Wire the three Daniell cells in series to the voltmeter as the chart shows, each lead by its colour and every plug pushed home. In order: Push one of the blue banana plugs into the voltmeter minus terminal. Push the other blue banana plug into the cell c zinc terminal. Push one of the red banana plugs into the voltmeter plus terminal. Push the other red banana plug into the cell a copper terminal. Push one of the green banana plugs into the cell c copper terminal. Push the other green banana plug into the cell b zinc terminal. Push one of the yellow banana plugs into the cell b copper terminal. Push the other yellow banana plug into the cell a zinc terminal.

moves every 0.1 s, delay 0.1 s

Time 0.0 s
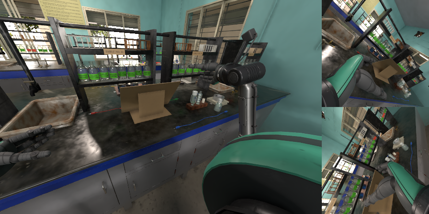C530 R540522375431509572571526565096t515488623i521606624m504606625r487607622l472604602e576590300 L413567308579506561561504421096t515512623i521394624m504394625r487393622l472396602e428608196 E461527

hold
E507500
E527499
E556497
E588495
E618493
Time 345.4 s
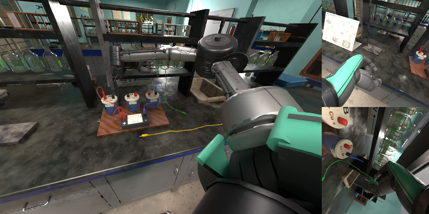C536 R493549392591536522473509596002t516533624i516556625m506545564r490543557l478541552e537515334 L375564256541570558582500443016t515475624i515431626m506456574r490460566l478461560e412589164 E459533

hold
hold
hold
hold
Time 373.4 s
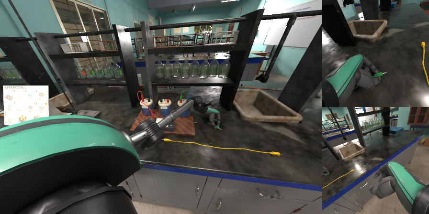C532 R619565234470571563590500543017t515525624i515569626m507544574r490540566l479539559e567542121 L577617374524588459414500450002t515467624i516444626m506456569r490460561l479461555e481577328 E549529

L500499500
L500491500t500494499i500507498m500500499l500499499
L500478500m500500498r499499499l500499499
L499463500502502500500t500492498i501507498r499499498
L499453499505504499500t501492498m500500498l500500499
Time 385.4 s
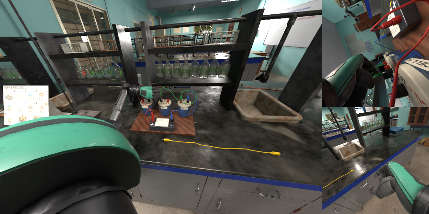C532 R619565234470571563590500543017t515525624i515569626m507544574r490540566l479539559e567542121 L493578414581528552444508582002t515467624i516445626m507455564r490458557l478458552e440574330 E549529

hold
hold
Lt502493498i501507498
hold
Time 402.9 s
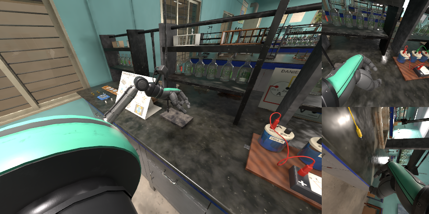C532 R703602132544571445578500563017t515525624i515569626m507544574r490540566l479539559e584541130 L521565350558571460444500417016t515475624i515431625m506457574r490460566l479461559e423581313 E549529

B499542540
B500531530
B500519519
hold
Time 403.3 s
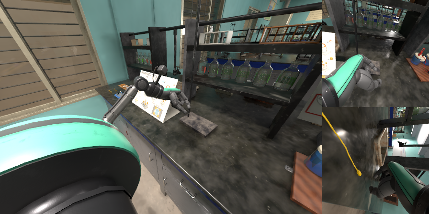C532 R703600132544570444578500563017t515525624i515569626m507544574r490540566l479539559e585541131 L522565349559571460444500417016t515475624i515431625m506457574r490460566l479461559e422581312 E549529

hold
hold
hold
hold
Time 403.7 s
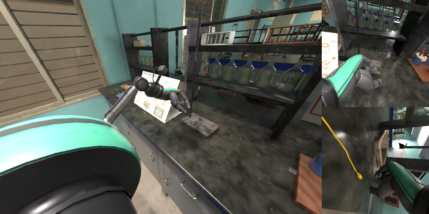C532 R703602132544571445578500563017t515525624i515569626m507544574r490540566l479539559e583541134 L521565350558571460444500417016t515475624i515431625m506457574r490460566l479461559e419581314 E549529

hold
hold
hold
hold
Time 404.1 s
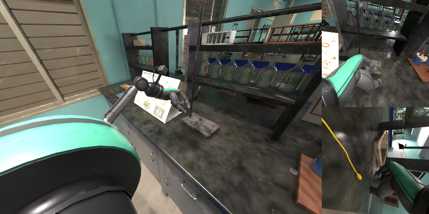C532 R703601132544571445578500563017t515525624i515569626m507544574r490540566l479539559e584541134 L521565350558571460444500417016t515475624i515431625m506457574r490460566l479461559e420581313 E549529

hold
hold
E490500
E469499
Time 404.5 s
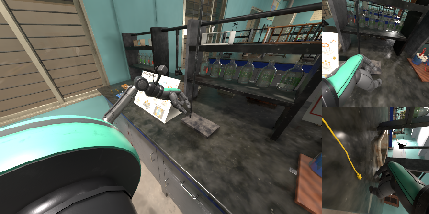C532 R703602132544571445578500563017t515525624i515569626m507544574r490540566l479539559e584541134 L521565350558571460444500417016t515475624i515431625m506457574r490460566l479461559e420581313 E549529

E439498
E407498
E377497
E354497
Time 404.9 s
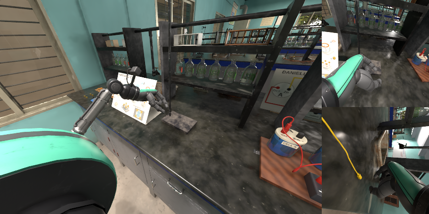C532 R720602186556571457560500580017t515525624i515569626m507544574r490540566l479539559e604541158 L491565352566571476466500406016t515475624i515431625m506457574r490460566l479461559e401581292 E535529

E338496
E330496
E331496
E341497
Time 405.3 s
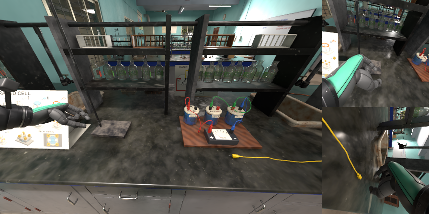C532 R699602331571571501499500600017t515525624i515569626m507544574r490540566l479539559e624541238 L416565323567571521530500405016t515475624i515431625m506457574r490460566l479461559e381581220 E497528

E360497
E386498
E417498
hold
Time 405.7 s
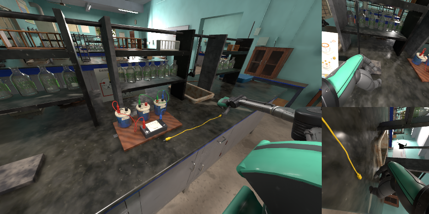C531 R611602425559571539445500583017t515525624i515569626m507544574r490540566l479539559e598542306 L377566264545571554577500436016t515475624i515431625m506457574r490460566l479461559e404582159 E464527

hold
hold
hold
hold
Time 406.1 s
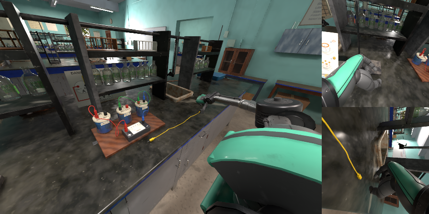C530 R586603437554571546435500576017t515525624i515569626m507544574r490540566l479539559e588542318 L374566249538571559584500446016t515475624i515431625m506457574r490460566l479461559e413582149 E457527

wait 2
R503503494
R505507490
R505515494
R501521503
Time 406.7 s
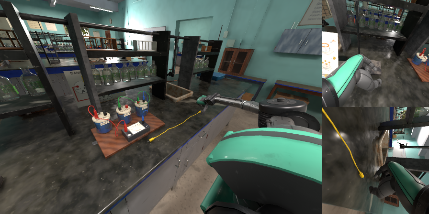C530 R587605434554571546435500576017t515525624i515569626m507544574r490540566l479539559e589542316 L374566249538571559584500446016t515475624i515431625m506457574r490460566l479461559e413582149 E457527

R499521507
R498516507
R499508504
hold
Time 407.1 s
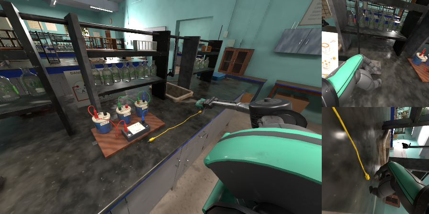C530 R587612436554571545435500576017t515525624i515569626m507544574r490540566l479539559e586543319 L374566249538571559584500446016t515475624i515431625m506457574r490460566l479461559e413582148 E457527

hold
R500499500
hold
hold
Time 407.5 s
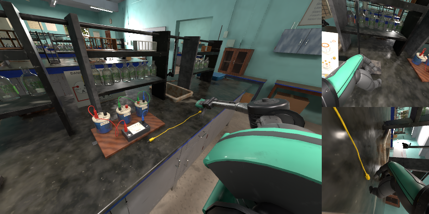C530 R587613437554571545435500576017t515525624i515569626m507544574r490540566l479539559e585544320 L374566249538571559584500446016t515475624i515431625m506457574r490460566l479461559e413582149 E457527

R499500500
R498502499
R496504498
R496504498
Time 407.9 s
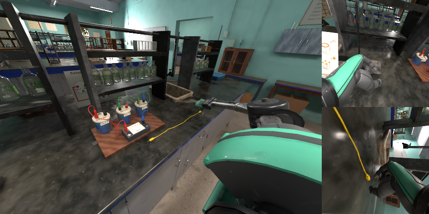C530 R587613437554571546435500576017t515525624i515569626m507544574r490540566l479539559e585544320 L374566249538571559584500446016t515475624i515431625m506457574r490460566l479461559e413582149 E457527

R496504499
R496504499
R496504499
R496503498
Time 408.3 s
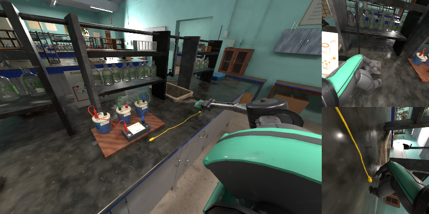C530 R585615436554571545435500576017t515525624i515569626m507544574r490540566l479539559e584544320 L374566249538571559584500446016t515475624i515431625m506457574r490460566l479461559e413582149 E457527

R496503498
R496503498
R496504499500499500500
R496504499
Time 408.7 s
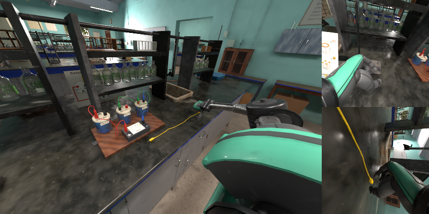C530 R584616435554571546435500576017t515525624i515569626m507544574r490540566l479539559e584544320 L374566249538571559584500446016t515475624i515431625m506457574r490460566l479461559e413582149 E457527

R497504500
R499503502
R501503503
R503502504501500500500
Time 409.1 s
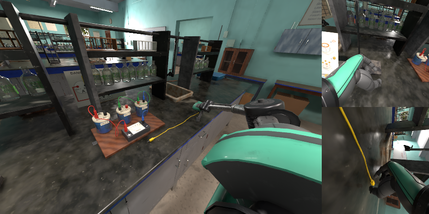C530 R583618436554571546435500576017t515525624i515569626m507544574r490540566l479539559e584545321 L374566249538571559584500446016t515475624i515431625m506457574r490460566l479461559e413582149 E457527

R504502504
R503502504
R503502504
R503502504
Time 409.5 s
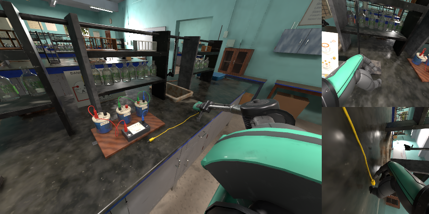C530 R584619437553571546435499576017t515525624i515569626m507544574r490540566l479539559e582546322 L374566249538571559584500446016t515475624i515431625m506457574r490460566l479461559e413582149 E457527

R504501505
R503502505
R503501505
R503502504
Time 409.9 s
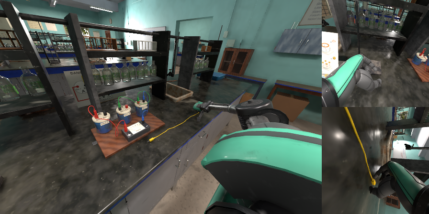C530 R585620439553571546435500576017t515525624i515569626m507544574r490540566l479539559e579547324 L374566249538571559584500446016t515475624i515431625m506457574r490460566l479461559e413582149 E457527

R502501503
R500500500t500501500
hold
hold
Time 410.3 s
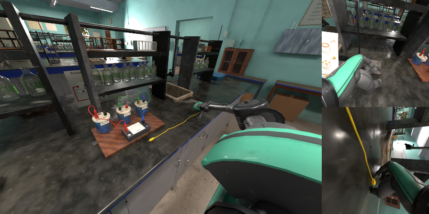C530 R586620440553571546435500576016t514525624i515569626m507544574r490540566l479539559e578548325 L374566249538571559584500446016t515475624i515431625m506457574r490460566l479461559e413582149 E457527

hold
Rt501500501
hold
Rt501501500i500498500
Rt500506500i500494500
hold
Rt500506500i500494500
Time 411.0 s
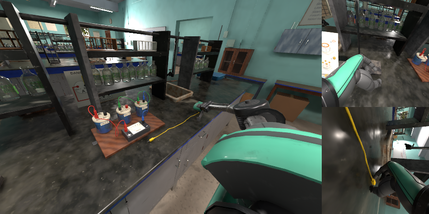C530 R586620440553571546435500576011t514528625i515565626m507544574r490540566l479539559e578547325 L374566249538571559584500446016t515475624i515431625m506457574r490460566l479461559e413582149 E457527

Rt501506500i501494500
Rt501506500i501494500
Rt501506500i501494500
Rt501502500
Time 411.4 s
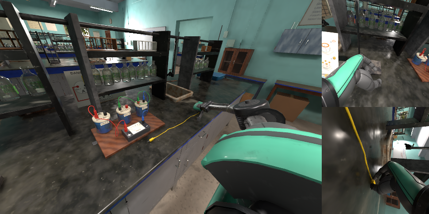C530 R586620440553571546435500576002t515534625i516559626m507544574r490540566l479539559e578548325 L374566249538571559584500446016t515475624i515431625m506457574r490460566l479461559e413582149 E457527

Rt501505498i501494498
Rt501510496i501490496m500500497r500500497l500500498
Rt501509497i501492497l501500497
Rt501506498i501495498m500500497r500500497
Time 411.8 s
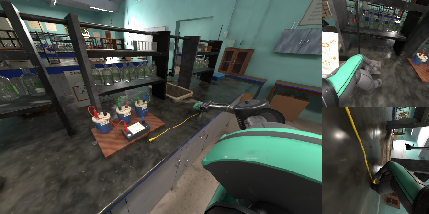C530 R586620440553571546435499576001t515535624i516558626m507544572r490540564l478539558e578547325 L374566249538571559584500446016t515475624i515431625m506457574r490460566l479461559e413582149 E457527

Rm500500497r500500497l501501498
Rm500500497l500501498
Rm500500497r500501498
hold
R500496499t500507498i501493498m500500498r500501498l500500499
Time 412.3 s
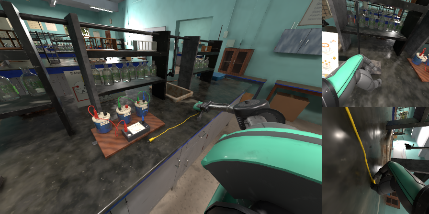C530 R586620440553571546435500576001t515535624i516558626m507544568r490541561l479540555e578548325 L374566249538571559584500446016t515475624i515431625m506457574r490460566l479461559e413582149 E457527

R500486499i501492498l500501498
R498473498499501501500t501508498m500500498r500501498
R492463493498502505500
R484459486496504510500r500501499
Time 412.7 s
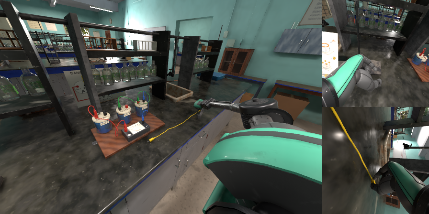C530 R585613439553571545435500576001t514535624i516558626m507544566r490542559l478541553e581545323 L374566249538571559584500446016t515475624i515431625m506457574r490460566l479461559e413582148 E457527

R477463480495505514500m500500499l500500499
R473468478494506517500t501510497i502490496m500500498r500500499
R471473477494506518500t501511497i502489496r500500498l500500499
R470474476493507518500t501513496i502487495m500501498
